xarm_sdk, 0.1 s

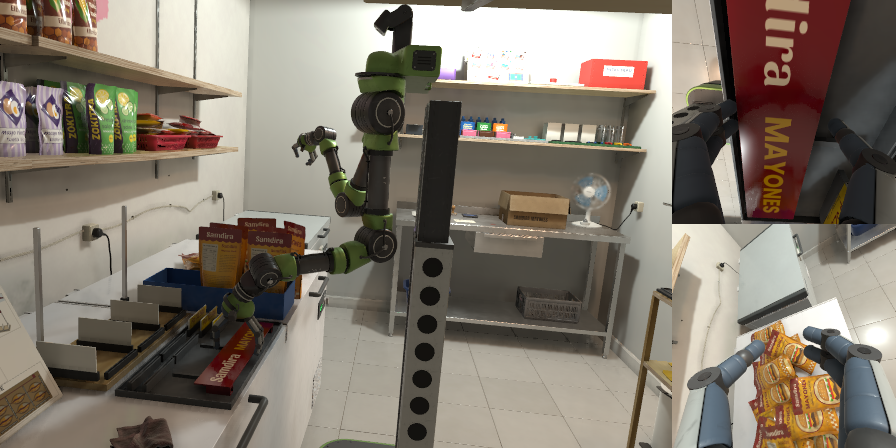R 450 -681 1354, 25 -74 -63, -90 6 -42, 42, tips 0 -30 146, 12 29 147, -12 29 147. L 416 389 877, 0 0 -100, 100 0 0, 100, tips 0 59 146, 12 -59 147, -12 -58 146. Base. Camera 13 1744 1477, 11 -98 -17, -99 -12 6
right.set_servo_cartesian([450.3, -681.4, 1353.9, -146.2, -40.6, -117.2])
right.set_gripper_position(284)
right.move_thumb(0.0, -30.1, 145.7)
right.move_index(11.5, 28.9, 146.7)
right.move_middle(-11.5, 29.2, 146.5)
left.set_servo_cartesian([416.0, 389.2, 877.0, -179.9, 0.0, 90.1])
left.set_gripper_position(675)
left.move_thumb(0.0, 58.7, 145.9)
left.move_index(11.5, -58.6, 146.6)
left.move_middle(-11.5, -58.5, 146.3)
base.move(0.0, 0.0, 0.0)

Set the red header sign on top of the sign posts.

right.set_servo_cartesian([450.5, -681.2, 1353.9, -146.1, -40.7, -117.2])
right.set_gripper_position(286)
right.move_index(11.5, 28.6, 146.7)
right.move_middle(-11.5, 29.3, 146.5)
left.set_servo_cartesian([418.0, 389.5, 875.4, -180.0, 0.0, 90.1])
left.set_gripper_position(673)
left.move_thumb(0.0, 59.0, 145.9)
left.move_index(11.5, -58.2, 146.7)
left.move_middle(-11.5, -58.0, 146.4)
base.move(0.0, -0.1, 0.0)
